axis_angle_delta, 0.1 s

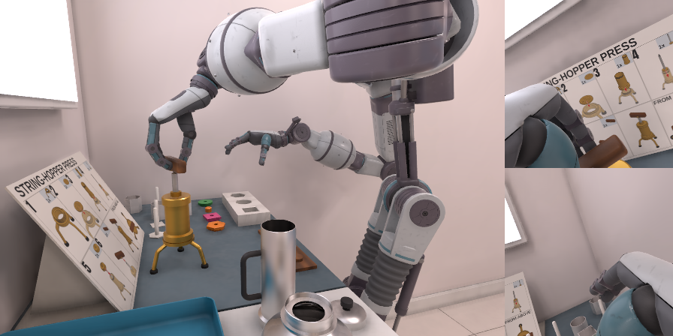R 472 -79 1030, 38 76 -52, 92 -25 30, 119, tips 21 -14 152, 30 130 154, 6 130 155. L 557 357 1079, 0 0 -100, -75 -66 0, 16, tips 21 -39 153, 30 -76 154, 6 -76 154. Base. Camera 261 1010 1192, 16 -97 -19, -99 -17 -1

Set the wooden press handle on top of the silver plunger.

right position: 0.0 0.0 0.0; thumb: 0.0 0.0 0.0; index: 0.0 0.0 0.0; middle: 0.0 0.0 0.0
left position: 0.0 0.0 -0.2; rotation: 0.76 -0.60 -0.25 0.1; gripper: 0.1; thumb: 0.4 -3.3 -1.3; index: 0.0 2.2 -0.8; middle: 0.0 1.2 -0.5
base: 0.0 0.0 0.0
